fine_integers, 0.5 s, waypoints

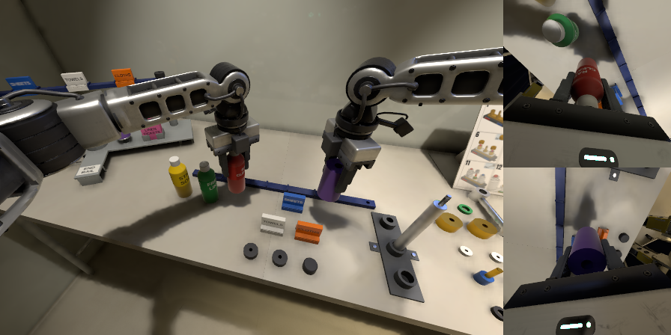R 442 -186 168, 0 0 -100, -99 -16 0, 51. L 501 40 146, 0 0 -100, 51 -86 0, 46. Base. Head 0 42. Camera 124 0 486, 74 0 -67, 0 -100 0
44215,-18600,16809,23941,-20308,-43,5096,50057,4045,14648,-30285,-8303,22,4586,0,0,0,-15,7328

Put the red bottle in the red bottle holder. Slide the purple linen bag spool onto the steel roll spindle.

44828,-10121,19935,24907,-19167,53,4701,47501,10606,21055,-29785,-9975,-13,4240,-1,0,-3,-10,7325
